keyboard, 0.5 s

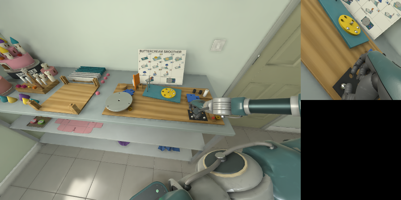R 262 513 378, -1 100 4, -23 -4 97, 13, tips 18 27 106, 17 67 108, 6 44 74, -10 40 66, -22 39 59. Base. Head -29 46. Camera 554, 0 72 69, 100 0 0

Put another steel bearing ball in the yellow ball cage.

> d2 f10 s5 q1
